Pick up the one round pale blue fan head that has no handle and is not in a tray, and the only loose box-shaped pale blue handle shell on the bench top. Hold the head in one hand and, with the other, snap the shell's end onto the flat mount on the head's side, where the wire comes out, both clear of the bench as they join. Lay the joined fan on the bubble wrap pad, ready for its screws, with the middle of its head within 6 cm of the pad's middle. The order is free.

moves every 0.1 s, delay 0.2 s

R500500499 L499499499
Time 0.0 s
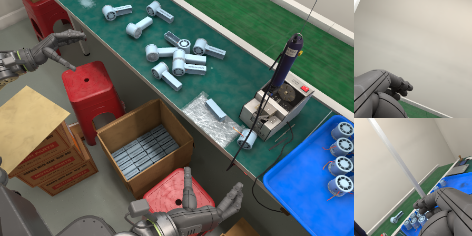C558 R513621294533525591594499466081t513490603i518589604m503590605r489590602l476588586e469622189 L428634391596527490480537409081t513510603i518411604m503411605r489410602l476412586e327684375

hold
Li501500500r500509501l500502501
R499499499 Lm501500500r500536496l502520506
Li502500500m502500500r502554473l505545497
Lr502544457l506551473
Lr502520462l503532461
Ll502510471
Ll501500488
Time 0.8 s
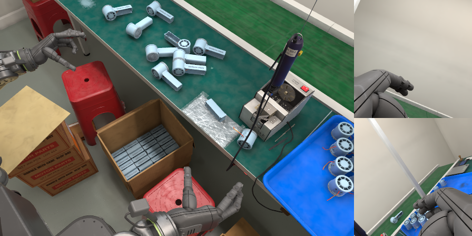C558 R513621294534525591594499466081t513490603i518589604m503590605r489590602l476588586e469622189 L428634391596527490480537409081t513510603i520411604m505411605r491464578l481457583e327684375

L500500499t500499500r500499496l501500495
L511506497499500500500r500500498l500500498
L529517494497501501500t500498501i500502501m500502500r500500498l500500498
L545525491496502502500t500500501i500501500m500501500r500500499
L554529489495502503500t500499501i500502501m500502500l500500499
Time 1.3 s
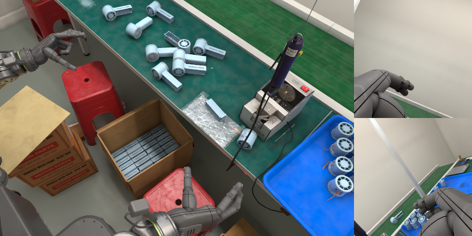C558 R513621294534525591594499466081t513490603i518589604m503590605r489590602l476588586e469622189 L429635391596527490480537409081t513510603i520411604m505411605r492466557l482467551e327684376

L557530488495502503500t500499500i500501500m500501500
L556530488495502503500
L555531488495502503500m500501500
L555531488496502503500i501500500
L555531488495502503500t500499500i500501500m500501500
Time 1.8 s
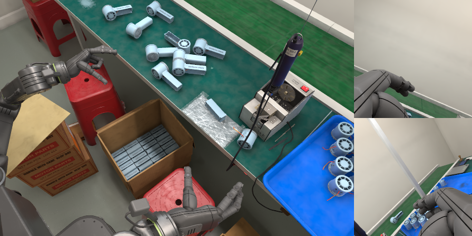C558 R513621294534525591594499465081t513490603i518589604m503590605r489590602l476588586e469622189 L453648386594530485476529407081t513509604i520414605m505413605r492467556l482467551e354695383

L555530489495502503500t500500501
L555531489495501503500t500497501i500502501m500502500
L554531490495501502500t500491502i500506501m500505500r500500498l500500498
L554531490495501502500t500498500i500502500m500501500r500499500l500500499
L554531490495502502500t500501500i500499500m500501500e542511487
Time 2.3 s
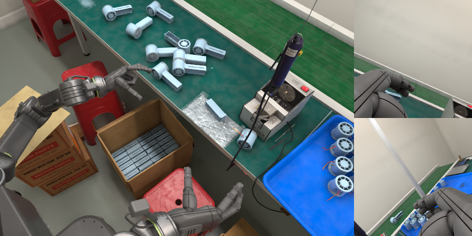C558 R513621294534525591594499465081t513490603i518589604m503590605r489590602l476588586e469622189 L475661382592533480472521406080t513507604i520414605m505414605r492467556l482467550e372701382

L554531490495502503500i500497499r500500501e541508486
L554531490495502503500t500501500e540507484
L554531490495501503500t500497500i500501500m500502500e541507481
L554531491495501502500t500488502i500505501m500506500r500500498l501500499e541505479
L554531491495501502500t500499500i500502500m500502500r500500499l501500501e540503478
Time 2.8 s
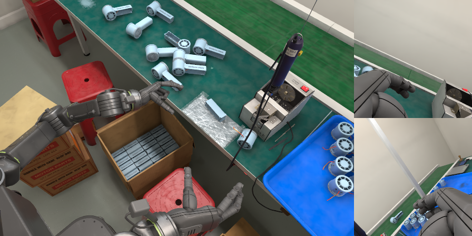C558 R513621294534525591594499465081t513490603i518589604m503590605r489590602l476588586e469622189 L499674377590535475469513406076t513505605i520416605m505416605r492466556l482467549e391706376

L554532491495502502500t500493501i500506501m500505500r500500499l500500499
L554532491495502503500t500505498i500499499m500498500r500500501l500500501
L554531491495501503500t500504499
L550532490495500502500
L545532489497500501500
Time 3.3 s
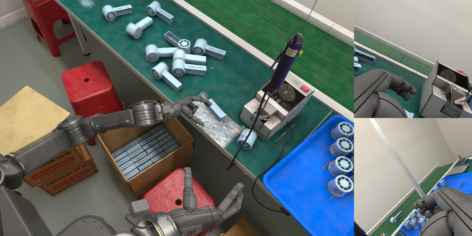C558 R513621293534525591594499465081t513490603i518589604m503590605r489590602l476588586e469622189 L523688372588537470465505406064t513498606i520421606m505421605r492466555l482467549e408707367

L532526491
L517515496
L505506500
R498499500
hold
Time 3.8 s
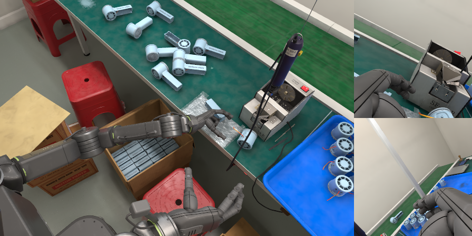C558 R513621293534525591594499465081t513490603i518589604m503590605r489590602l476588586e469622189 L541701368587538467464501407072t513503605i520419605m505418605r492466555l482467550e422705355

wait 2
L498499501
L497498501
hold
L498499501
hold
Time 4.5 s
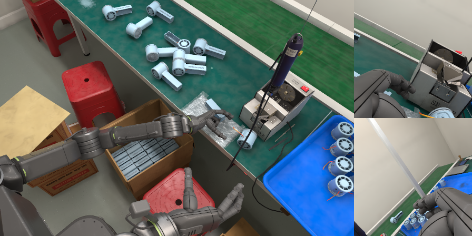C558 R513621293533525591594499466081t513490603i518589604m503590605r489590602l476588586e469622188 L541701368587538468465500406072t513503605i520419605m505418605r492466555l482467550e422705355

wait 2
L511504495500501500500
L524510490500502500500t500499500i500501500m500501500e520481485
L531514487t500495501i500504501m500503500e526474479
L529513488t500499500i500502500m500502500e527472476
L523511491t500495500i500504500m500503500e524476473
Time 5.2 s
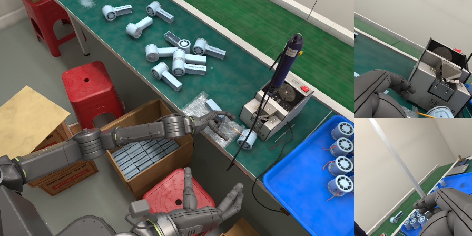C558 R513621293534525591594499465081t513490603i518589604m503590605r489590602l476588586e469622188 L544702367586538466464500407072t513503605i520419605m505418605r492466555l482467550e424703353

L516508493t500485501i499508501m500508500r500500498l500500498e520481475
L509504496t500501500i500499500m500501500r499500500l501500500e513486482
Lt500505499m500497500r500500501l500500501
Lr500500501l500500501
hold
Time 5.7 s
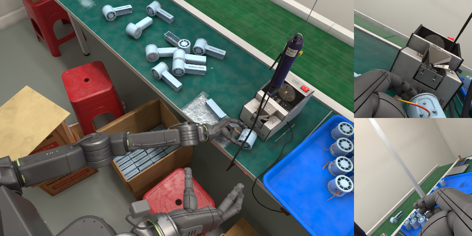C558 R513621293534525591594499465081t513490603i518589604m503590605r489590602l476588586e469622189 L554707363586538466463500407055t513493606i519426606m505425605r491466555l482467549e434694343

Li500499500
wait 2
L498499499
hold
L498499499
hold
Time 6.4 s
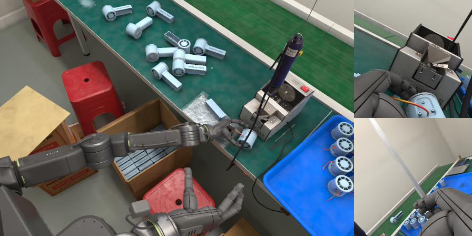C558 R513621293533525591594499466081t513490603i518589604m503590605r489590602l476588586e469622189 L555707363586538466463500407068t513501604i520420605m505420605r492466556l482467550e434693343

hold
Lt500495500i500505500m500505500
hold
Lt500495500i500505500m500505500
Lt500495500i500505500m500505500
Lt500495500i500505500m500505500
Lt500495500i500505500m500505500
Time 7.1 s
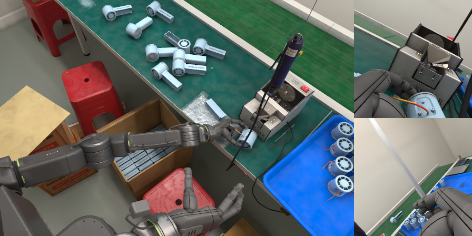C558 R513621293533525591594499466081t513490603i518589604m503590605r489590602l476588586e469622189 L555707362586538466463500407059t513497604i520425605m505425605r492466556l482467550e434693343

Lt500496500i500505500m500505500
Lt499500500i501500500m500501500
Lt500491500i500503500m500503500r500500499l500500499
Lt501482498i499507499m500507498r500500497l501500498
Lt502476496i499511499m500511498
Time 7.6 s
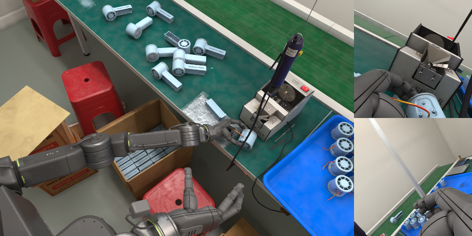C558 R513621293533525591594499466081t513490603i518589604m503590605r489590602l476588586e469622189 L555707362586538466463500407051t512493605i520430605m505430605r492466556l482467550e434693343

Li499511499l501499498
R501504502503498505500t500503501i500499501m500499500r500499500l500499500 L496495500t502476496i499513499m500513498r500500498l501500498
R507513505508493515500t500509502i500495501m500497500 L492489502r500500498e492500514
R513524507513489524500t500502500i500499500m500499500r500498500l500499501 L485482505r500500498l500500498e483500527
R516532509516487529500t500499500i500501500m500498500r500498500 L475478509e475499540
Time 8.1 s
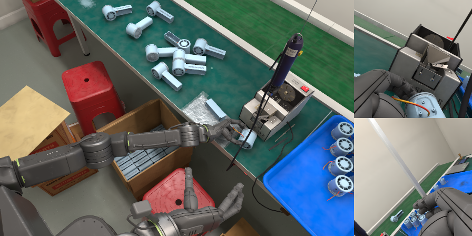C558 R514622294532525592594503467081t513491604i518588605m503589605r489589602l477587586e469623188 L554707362586538466463500407047t513490605i520431605m505430605r492466552l483467547e434693343

R516541509516487529500t500498500i500502499m500498500r500497500l500499501 L467477511r500500498l500500498e468501544
R515550510516487529500l500498501 L462477513500501500500
R513556509514488527500t500503501i500501500m500499500r500498500l500498501 L461478508496502500500
R512560508513489524500t500509502i500499501m500499501 L463478500490502502500r500499498l500499499
R511561507512491522500t500502500i500498500m500498500r500498500l500501499 L467481488482503504500
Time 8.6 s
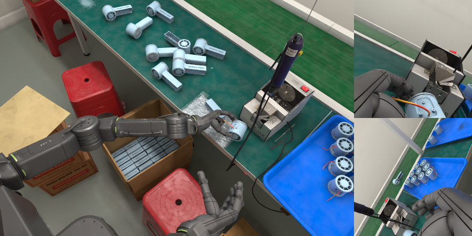C558 R521640298503508600586551493080t513494604i518585605m503586605r490586602l477585587e486641185 L541697367586538466463500407047t513491605i520431606m505431605r492467550l482467545e421694361

R509562506511491520500t500505501i500495501r500499500l500499501 L473484476475504506500
R509562506509492518500t500497499i500502500r500498500l500502499 L478488468470505507500e492499507
R508561505509492517500t500499500r500499500l500498501 L481490464468505507500e496499504
R507561506508493516500t500506500i500503499m500498500r500498500 L482490463468505507500
R506561506508493516500t500500499i500501499r500499500l500499501 L482491463468505508500
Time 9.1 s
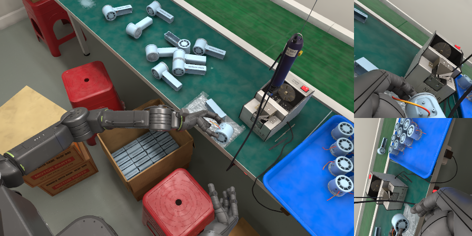C558 R525664301491492599569572512072t513498605i517581607m503584605r490584602l476585587e493657183 L531691359582531452461469413047t513491605i520431606m505431605r492466548l482466544e414695367

R505554511507494514500 L481491463467505508500
R503540519506496511500e516492525 L481491462467505508500
R498522528503497507500l500498501 L482491462467504508500
R494507534i500503498 L482491462468504508500
R494498530i500503498 L485492469473504506500
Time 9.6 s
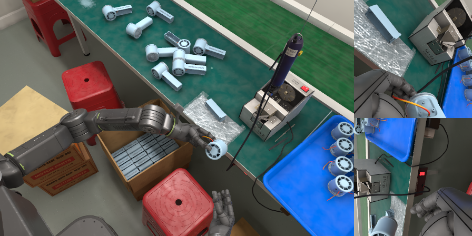C558 R528686306485478596551582527071t513498604i517579607m503582605r490582602l476584588e498662187 L523687343576513436462429441047t513491605i520431606m505431605r492466548l482466544e413697367

R495495518i500505498 L490495481
L495497492
R498497502i501505498
hold
Ri500503498
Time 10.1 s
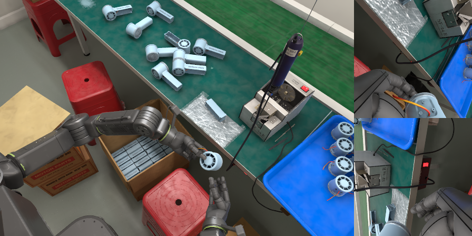C558 R526687315484477596549583528071t513497604i517580607m503582605r490582602l476582589e504665195 L518685333573500432466413464047t513491605i520431606m505431605r492466548l482466544e413701366

R499499500i500503498
Ri500503498
R498498501501500500500t500501500i500505498m500498500r500499500
R497497510502500502500i500502498l500499500
R495495520502500504500t500502500i500502498m500497500r500497500l500498501
R494494525i500502499e510496523
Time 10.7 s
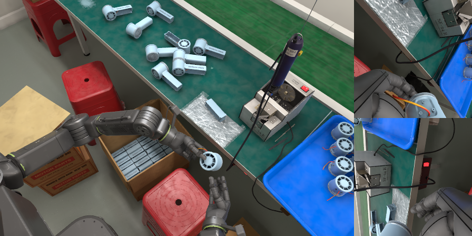C558 R526686316485477596549583528071t513498604i517581607m503581605r490582602l476582589e504665195 L518685333573499432466413465047t513491605i520431606m505431605r492466548l482466544e413701366

R494493525t500503500i500500498m500497500r500497500l500498501e509493523
R495493520t500506501i500501499m500499500
R496494515t501523500i500496501m500494500
R497496509t499500500i500502499m500499500r500499500
Rt500494499i500500499
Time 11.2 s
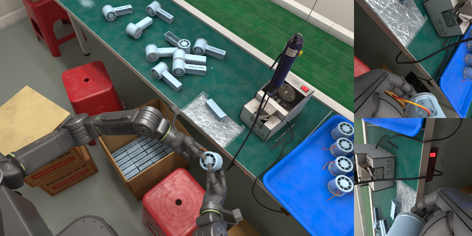C558 R524684326485475596546584529059t513507605i517579607m503577605r490578602l477579590e508664205 L518685333573499432466413465047t513491605i520431606m505431605r492466548l482466544e413701366

Ri500502498m500502500
Ri501505498m500498500r500497500l500497501
Rt500499500m500495500r500495500l500492502
Rr500495500l500491501
Ri500507498m500495500r500495500
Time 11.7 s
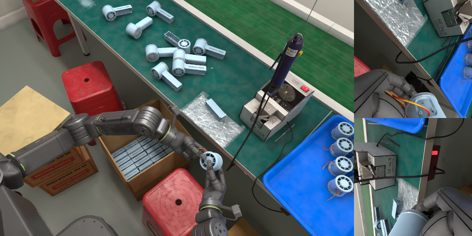C558 R524684327485475596546584529063t513501604i517578607m503576605r490576602l477577591e508663206 L518685333573499432466413465047t513491605i520431606m505431605r492466548l482466544e413701366

Ri500508498m500495500r500495500l500495500
Rm500495500r500495500l500494500
Rt500507501i500502500m500499500r500503500l500502501
Rt501524498i500490502m500495499l500508500
Rt503542491i499478503m500490498
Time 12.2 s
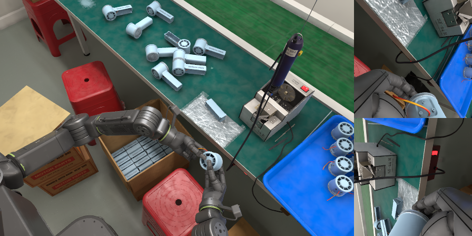C558 R524684327486475596546584529062t513503605i518586605m504570606r490570602l477567592e508664206 L518684333573499431466413465047t513491605i520432606m505431605r492466548l482466544e413701366

Rt505548482i499472501m500485496r500499500
Rt504543483m500481495r500495500
Rt505546478i500477496m501475493r500493500l500496500
Rm501474493r500493499l500494500 Lt499476495r500499499l500499499
Rm501475493r500493499
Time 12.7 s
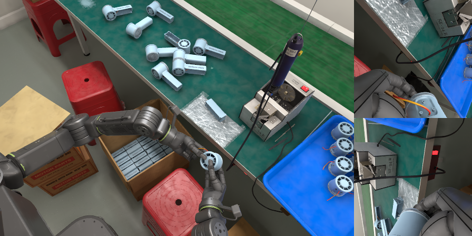C558 R524683327485475596546584529046t513513605i517572608m503571605r490572602l477575592e508663206 L518685333573500432466413465047t514490605i520431606m505431605r492466548l482466544e413701366

Rt504547478
R499500500
Lt499482497i500510499m500509498r500499500
Lt500494500i500503500m500503500
Lt500501500i500499500m500499500r500501500
Lt500501500i500499500m500499500r500501500
Lt500502500i500499500m500499500
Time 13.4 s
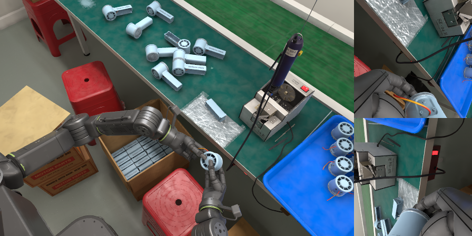C558 R524684327485475596546584529045t514513605i517571607m503570605r489570602l477569592e508664206 L519685333573500432466413465048t514491605i520430606m505430606r492464547l482465543e414701366

Lt500503500i500499500m500498500
Rt501547478i500479497r501494500 Lt500506500i500495500m500495500r500500501l500500501
Lt499507500i500492500m500493500r500502502
Lt499505500i500494500m500496500r500501505l500502504
Lt499502500i500499500l500501503
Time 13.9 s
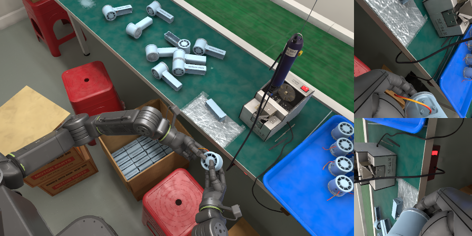C558 R524684327486475596546584529045t515513605i517572607m503570605r490570602l477569592e508664206 L518685333573499431466413465058t514496605i520425606m505425606r492465548l482465543e413701366

L497499502r500500506l501501506
L485499513r499499503
Rt500547478 L473500527502500499500r500500503e475503517
L474500541511502495500t499496500m500502499r500500501e471500520
L483499548522504490500t499499500m500501500
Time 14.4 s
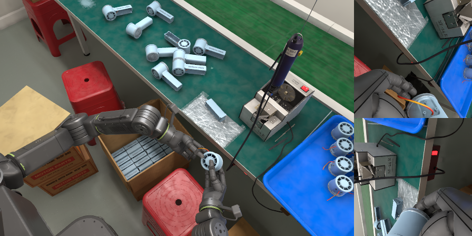C558 R524684327485475596546584529045t515513605i517571607m503570605r490570602l477569592e508664206 L516685335573499432466413464064t513499605i520422606m505422606r492466555l482467550e412701366

L496499550531506487500t500497500m500502500
L503498550536506486500t500490500i500505500m500505500r500500498l500500498
L506498549538506488500t500500499i500502500m500501500r499500500l500501500
L507498549539506490500t500496500i500502500m500503500r500500499l500500499
L507498548540506492500t500504500m500499500r500500501l500500501
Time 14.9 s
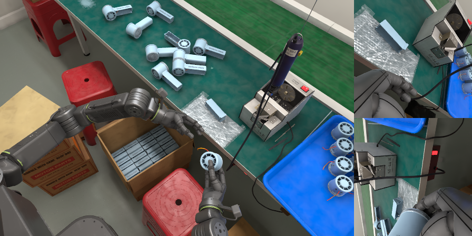C558 R524684327486475596546584529045t513513605i517571607m503571605r490571602l477569592e508664206 L512685356569514429451438439054t513492605i520425606m505426605r492466555l482467549e403700373

L508497548541506494500t500502500i500501500
L508497548541506496500m500499500
L508498547542505498500t500500499m500501500
L508498547541505501500t500497500i500499500m500502500
L508497546541505503500t500490500i500503500m500505500r500500498l500500498
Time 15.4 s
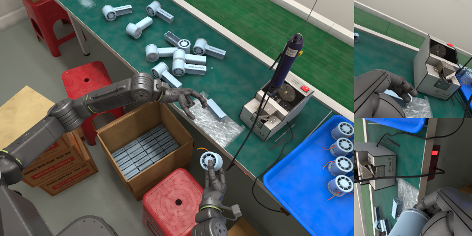C558 R524684327486475596546584529045t513513605i517571607m503571605r490571602l477569592e508664206 L516685377565547441439487422057t512495605i520426606m505426605r492466555l482467550e403693375

L508498545541506505500t500499500i500502499m500501500r500499500l500501500
L509501542539506507500r500500501
L513515531531504506500r500500501l500500501
L515529518520502505500
L512527506510501502500
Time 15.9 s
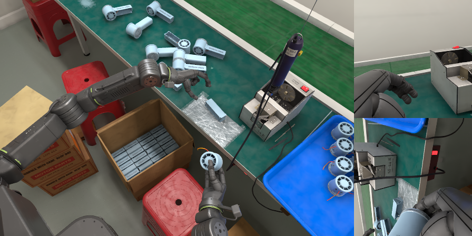C558 R524684327486475596546584529045t513513605i517571607m503571605r490571602l477569592e508664206 L520687399557578476431530434052t512492604i520428605m505428605r492466556l482468550e410683372

L506516501
hold
hold
hold
hold
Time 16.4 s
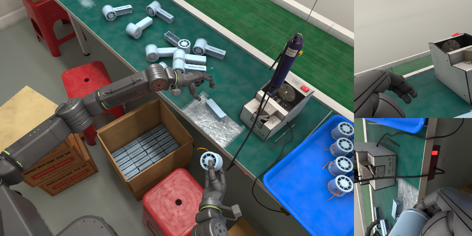C558 R524684327485475596546584529045t513513605i517571607m503571605r490571602l477569592e508664206 L524694401555581482430534438053t512493604i520428605m505428605r492466556l482467550e414684370

hold
L505512495498498503500
L511524492496497505500t500499500i500501500m500501500
L514531491496497505500
L513530492498498503500t500498500i500502500m500502500
L510525494t500494500i500503500m500502499
L507519495t500499500i500501500m500501500
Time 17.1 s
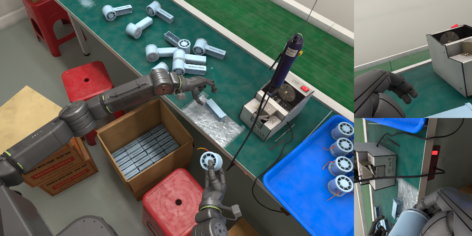C558 R524684327486475596546584529045t513513605i517571607m503571605r490571602l477569592e508664206 L527702399552583480430528435051t512493604i520429605m505429605r492466556l482467550e419685365

L503511497
L500504499500499500500
hold
L498499499
hold
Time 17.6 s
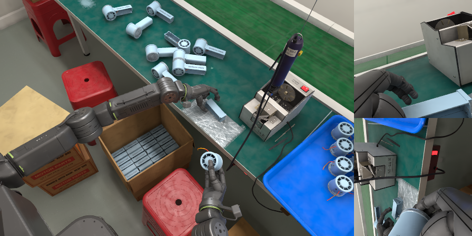C558 R524684327485475596546584529045t513513605i517571607m503571605r490571602l477569592e508664206 L530709397551584481430528434048t512491604i520430605m505430605r492466556l482467550e422686362

hold
Lt500497500i500503500m500503500
Lt500495500i500505500m500505500
Li500505500m500505500
Lt500495500i500505500m500505500
